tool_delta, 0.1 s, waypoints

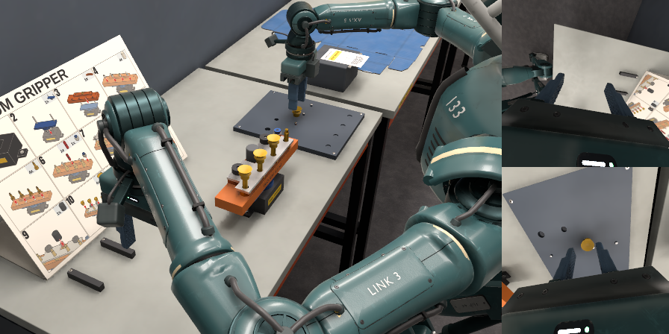R 114 653 1147, 0 100 0, 46 0 89, 39. L -134 527 518, -2 100 -1, -88 -1 48, 76. Base. Camera 699, 0 60 80, 100 0 0

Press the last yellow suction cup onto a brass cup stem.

R501504506499500499500 L500500500500500500500 B500500500
